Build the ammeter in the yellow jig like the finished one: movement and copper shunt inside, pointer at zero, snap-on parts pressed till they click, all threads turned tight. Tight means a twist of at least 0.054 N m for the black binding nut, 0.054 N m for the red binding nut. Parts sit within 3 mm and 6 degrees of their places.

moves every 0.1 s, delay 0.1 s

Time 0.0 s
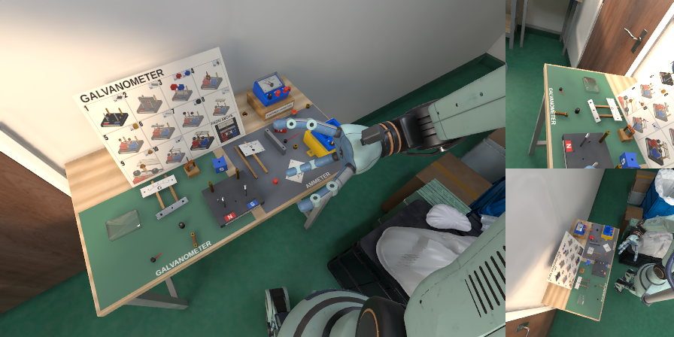C558 R519590306405523481484513598142t500418647i571541647m429541647e559508267

hold
B505500500
B518501500
B533502500
B541502500
B538502500
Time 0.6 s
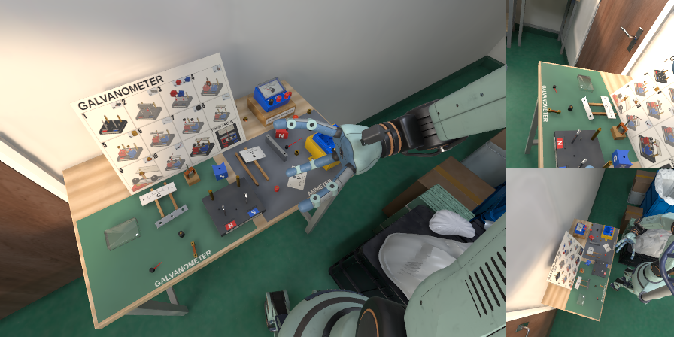C558 R519589306405523481484513598142t500418647i571541647m429541647e559508265

B525502500
hold
hold
hold
hold
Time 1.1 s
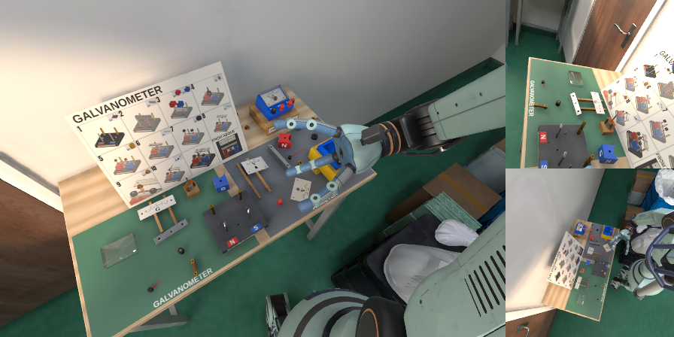C557 R519589306405523481484513598142t500418647i571541647m429541647e559509268

hold
hold
hold
hold
hold
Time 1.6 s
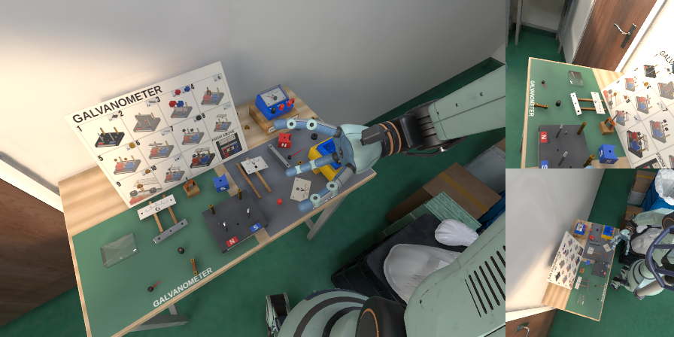C558 R519590306405523481484513598142t500418647i571541647m429541647e559509267

hold
hold
hold
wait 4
R506495504505500495500t500504500i496498500m504498500
R513494510509499490500t500512500i490494500m510494500
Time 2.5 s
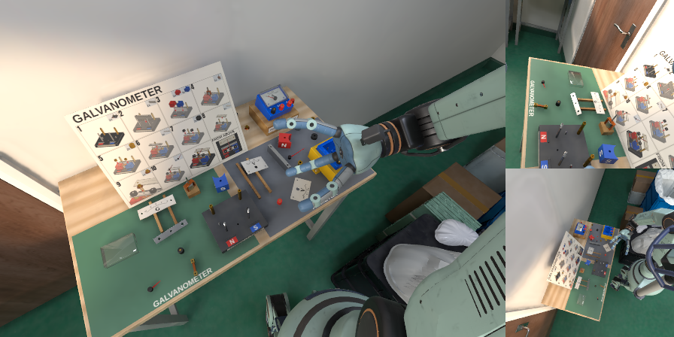C558 R519590306405524481484513598142t500418647i571541647m429541647e559508267

R516507525509495485500i490494500m510494500
R516523541508490482500t500510500i491495500m509495500
R515532550507488480500t500507500i491495500m509495500
R514535552508489479500t500506500i491495500m509495500
R512536550509489480500t500505500i491495500m509495500
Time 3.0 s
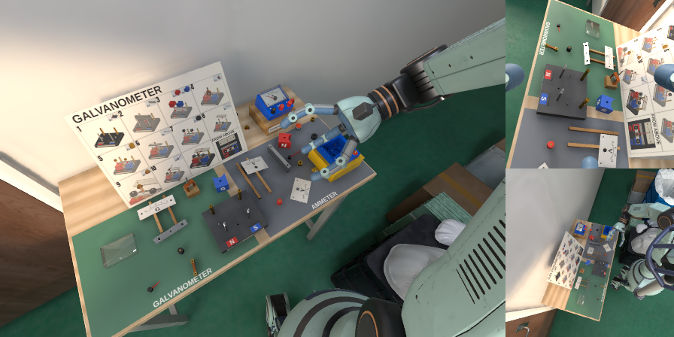C558 R528599325421555474471504596115t500434647i556533647m444533647e559511273

R511536549508490481500t500506500i491495500m509495500
R511538550509491481500t500507500i491495500m509495500
R510538550509491481500t500508500i491495500m509495500
R510538550509492482500t500508500i490494499m510494499
R509538549510492483500t500508499i490494495m510494495
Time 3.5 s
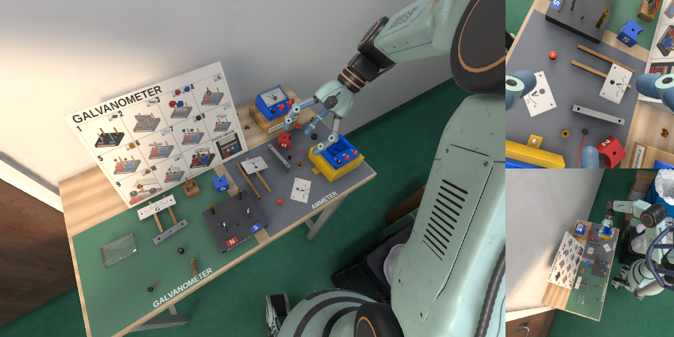C558 R536622355453584473454503589086t500445647i542524647m458524647e557526298

R509539549510492483500t500508499i490494491m510494491
R508539550510493484500t500508500i488493487m512493487
R507539550511493485500t500512494i490494490m510494490
R507538549511493485500t500512492i490495494m510495494
R506537548511493486500t500512489i491495498m509495498
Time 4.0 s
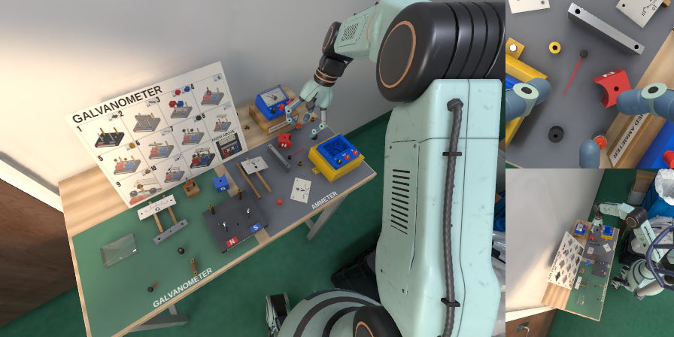C558 R541640379480596483443503582053t500458644i527515634m473515634e553540311

R504536547512494487500t500512491i489493499m511493499
R502530541511495489500t500509494i491494500m509494500
R500522533509496492500t500507497i495497500m505497500
R500512519t500505499i497498500m503498500
R500505506502499499500t500505500
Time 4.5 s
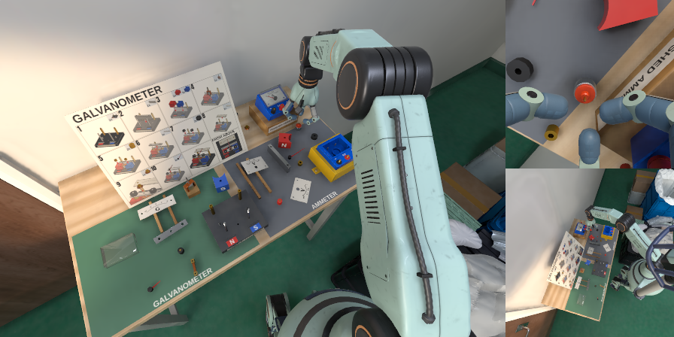C558 R543656402500600499436501577024t500474633i515508633m485508632e548560323

Rt500505500
Rt500507500
Rt500506500
Rt500503500
Rt500502498i495498497m505498498
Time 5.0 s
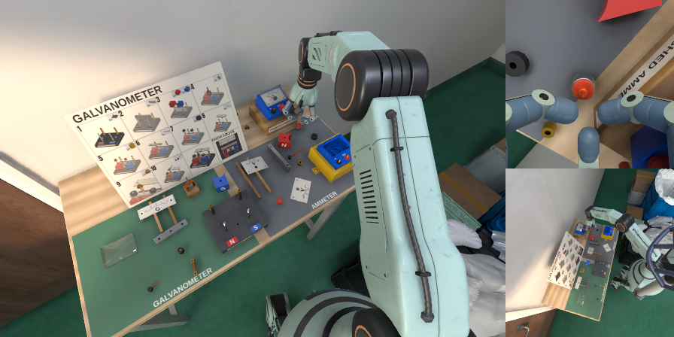C558 R543656402500600500436500577017t500482633i514508633m486507632e547559323

Rt500502500i500500499m500501500
R500501500i500501500
Ri502501501
Rm498502501
hold
R501503497m498502502
R502508492
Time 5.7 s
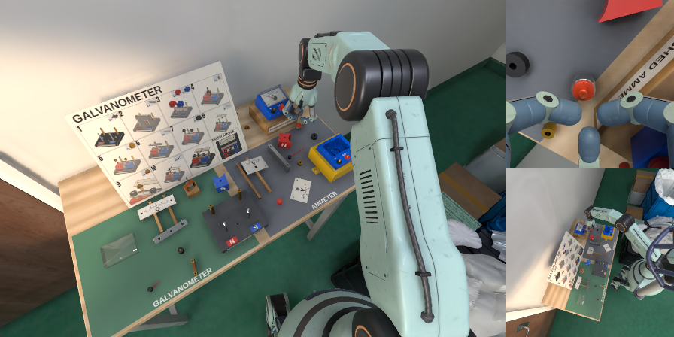C558 R543656402500600500436500577015t500484633i513508632m487507632e547560323

R502512491m498502502
R501511495m500501501
R501509499m501500500
R500509500m501499499
R500507500
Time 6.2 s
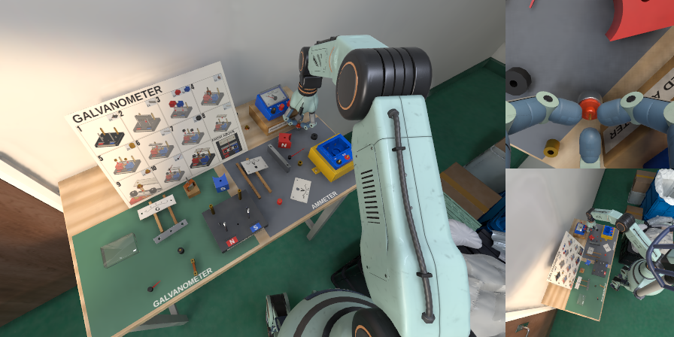C558 R544661399500600500436500577017t500484633i514508632m485509634e548559323

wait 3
R500500500
hold
hold
R500500501t500505500i496498501m504498500
hold
Rt500505500i496498500m504498500
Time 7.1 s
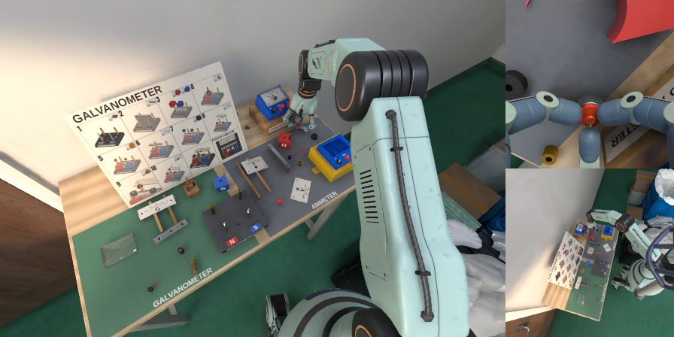C558 R544663399500600500436500577015t500485633i513508632m487508633e548560323

Rt500505500i495497500m505497500
Rt500505500i495497500
Rt500499500i500500499m504497500
Rt500502498i497498497m502499498
Rt500504496i495497495m505497495
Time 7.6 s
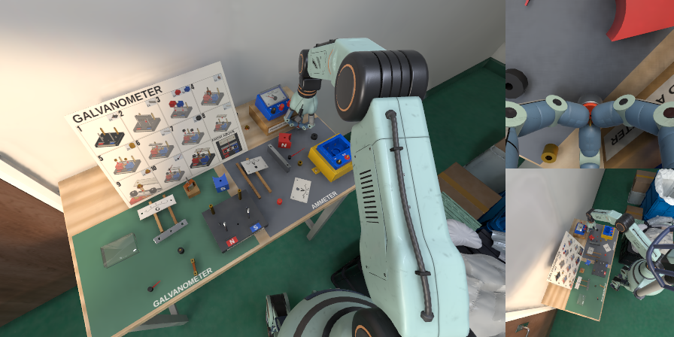C558 R544662399500600500436500577005t500490634i509506634m491505634e548560323

Rt500504497i495497497m503498496
R500499500t500503498i497498498m502499498
R500498500m503499498
R500495500m502499499
R500492500
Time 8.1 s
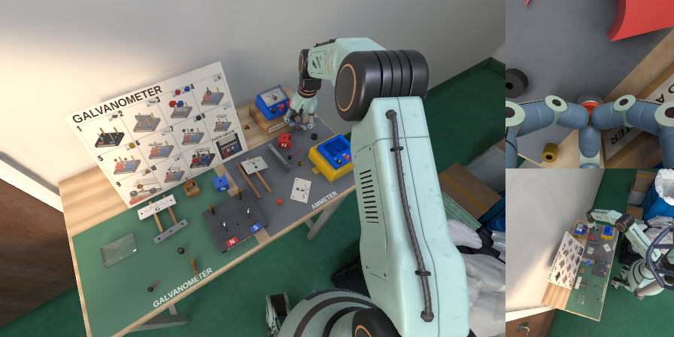C558 R544662399500600500436500577004t500490632i509505633m492505632e548560323

R500490500i497497498
R500490500m503499498
R500494500
R500498500m503498498
Ri496498497
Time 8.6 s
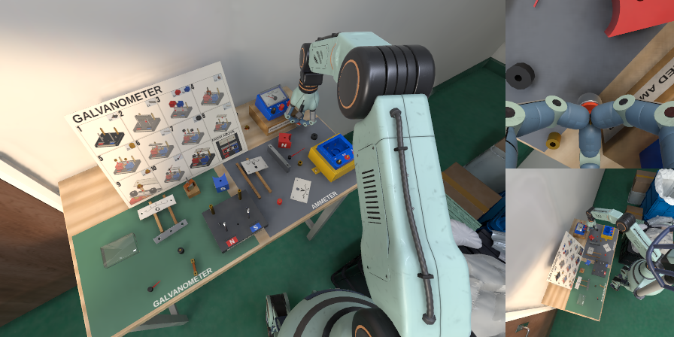C558 R544658399500600500436500577003t500491632i509505633m492505632e548558322

hold
hold
hold
R505488494501494500500i497498498
R510477486501487500500t500502499
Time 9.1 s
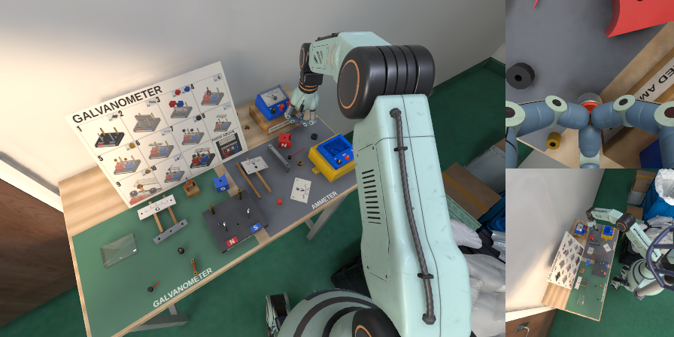C558 R545656398500600500433500574003t500491632i509505633m492505632e548555320

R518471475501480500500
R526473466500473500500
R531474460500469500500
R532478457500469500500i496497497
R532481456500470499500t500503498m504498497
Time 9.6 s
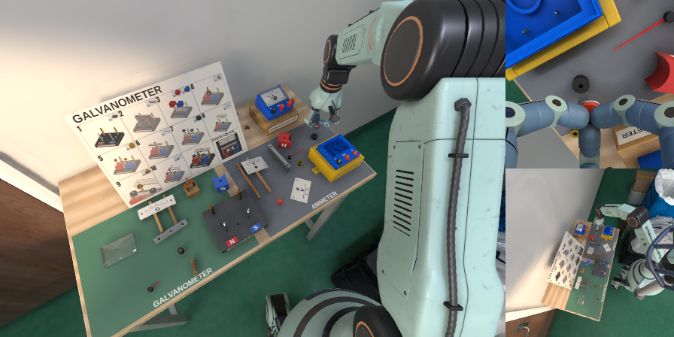C558 R556643382499600502408499539003t500490633i509505633m492505632e553538310

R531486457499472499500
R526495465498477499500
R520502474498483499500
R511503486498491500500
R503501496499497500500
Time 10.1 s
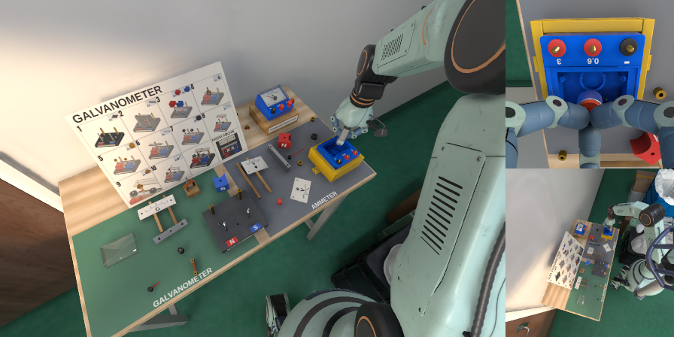C558 R570640364500600501400500498000t500492632i507504632m493504631e559525296

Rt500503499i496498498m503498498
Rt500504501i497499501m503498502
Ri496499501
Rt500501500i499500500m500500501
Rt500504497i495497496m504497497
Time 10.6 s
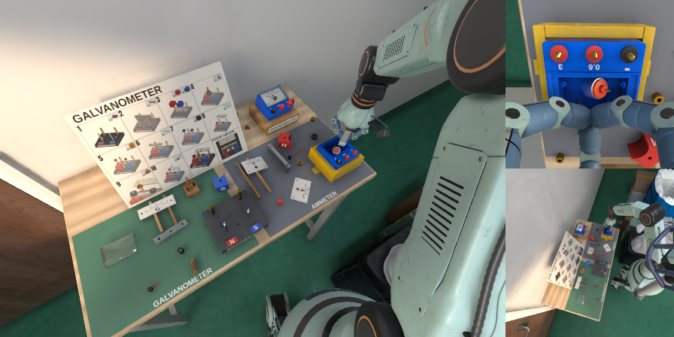C558 R570640363500600500400500497000t500493634i507504634m494504634e559525296

Rt500506496i493496495m506496495
R499502499500502500500t500505497i494497496m505497496
R498507497500505500500t500498498i500500498m499500498
R497510496500507500500t500490499i508505499m492504499
R496511496500508500500t500487500i511506499m489506499
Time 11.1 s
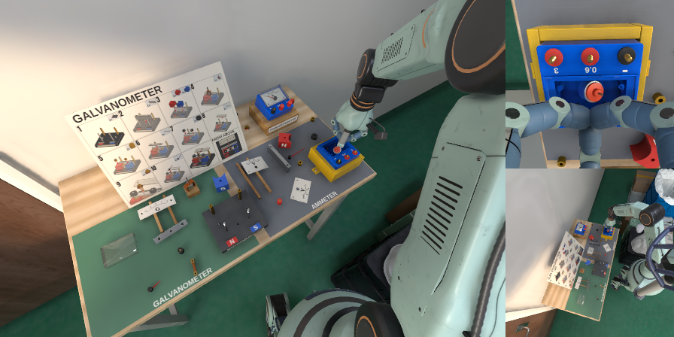C558 R570642362500600500400500504003t500490632i508504632m492505632e559525297

R496511497500507500500t500490500
R497511497500505500500
R499511498
R500510500
R500508500
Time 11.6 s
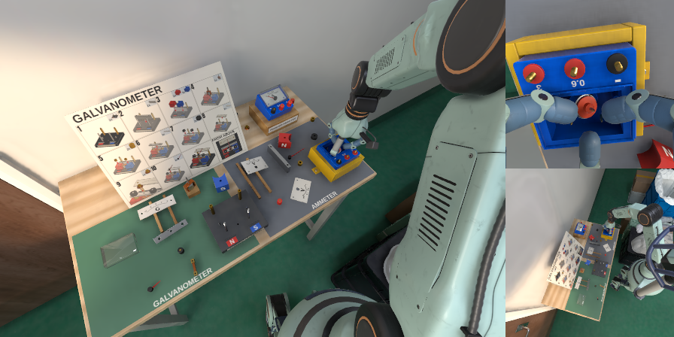C558 R569648361500600500401500511024t500480632i517510632m483510632e559526298

hold
hold
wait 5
R501501501
R502502502
R502503503
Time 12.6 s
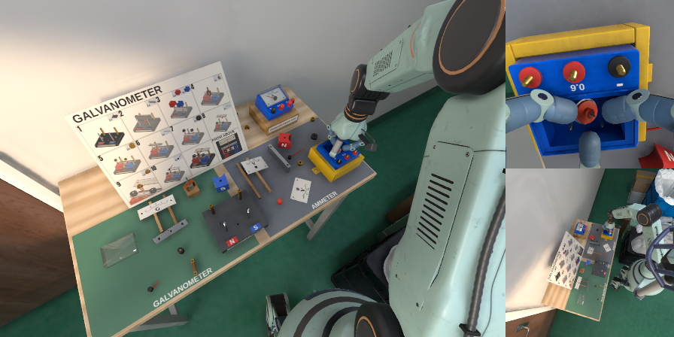C558 R569649362500600500401500511024t500480632i518510632m482510632e559528300

R502502503
R503501503
R503500504
R503499503
R502499503
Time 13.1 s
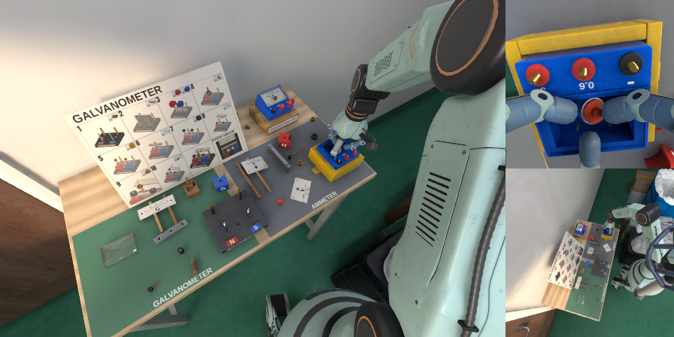C558 R570650363500600500401500511024t500480632i518510632m482510632e560529301

R501499502
hold
hold
Rt500506500i496498500m504498500
hold
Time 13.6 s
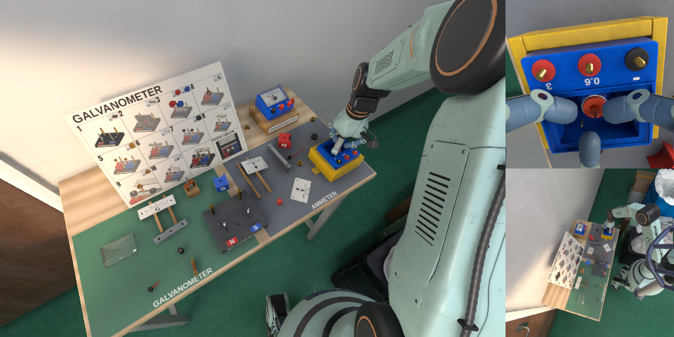C558 R571650364500600500401500511024t500480632i518510632m482510632e560529301

Ri496498500
Rt500504500i496498500m504498500
Rt500504500i496498500m504498500
Rt500504500i496498500m504498500
Rt500504500i496498500m504497500
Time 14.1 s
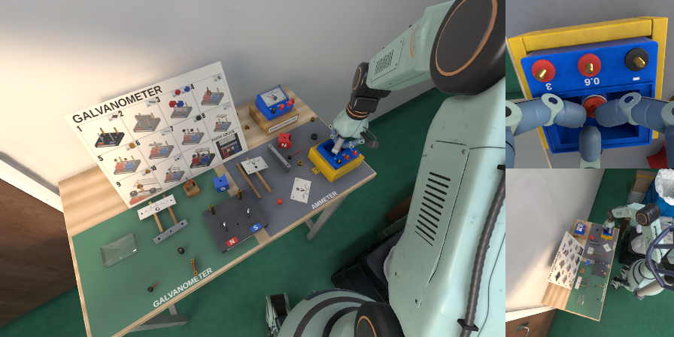C558 R571650364500600500401500511010t500489633i512507632m488507632e560529301

Rt500504500i496498500m504497500
Rt500504500i496498500m504497500
Rt500505500i501500500m504498500
Rm504498500
R501501500t500501498i498499498m502499498
